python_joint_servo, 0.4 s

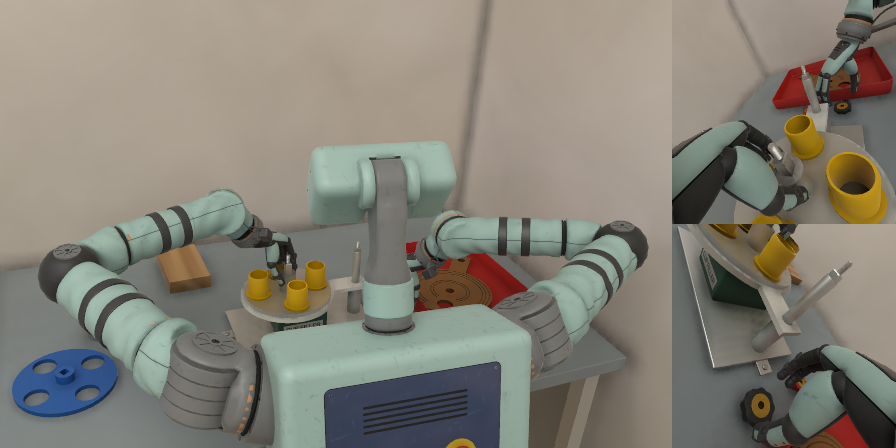R joints 79 86 -65 126 88 -58 49, 505 -205 49, 0 0 -100, 83 56 0, 51, tips 13 8 105, 20 71 105, 5 72 105. L joints 97 60 -68 104 115 -59 42, 527 28 117, -25 -25 -94, -70 71 0, 17, tips 13 -20 104, 13 -61 105, 5 -38 53. Torso joints 143. Base. Camera -572 301 812, 84 -28 -45, -29 -95 5
right.servo_j([1.384, 1.499, -1.126, 2.194, 1.541, -1.008, 0.849])
right.gripper.move(0.051)
right.move_thumb(0.013, 0.008, 0.105)
right.move_index(0.020, 0.071, 0.105)
right.move_middle(0.005, 0.072, 0.105)
left.servo_j([1.685, 1.045, -1.186, 1.821, 2.006, -1.033, 0.735])
left.gripper.move(0.017)
left.move_thumb(0.013, -0.020, 0.104)
left.move_index(0.013, -0.061, 0.105)
left.move_middle(0.005, -0.038, 0.053)
torso.move(0.143)
base.move(0.000, 0.000, 0.000)

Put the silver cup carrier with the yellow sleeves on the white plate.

right.servo_j([1.385, 1.500, -1.125, 2.195, 1.542, -1.009, 0.850])
right.move_index(0.020, 0.072, 0.105)
left.servo_j([1.758, 1.059, -1.160, 1.796, 2.105, -1.111, 0.752])
left.gripper.move(0.026)
left.move_thumb(0.013, -0.010, 0.104)
left.move_index(0.013, -0.069, 0.105)
left.move_middle(0.005, -0.037, 0.057)
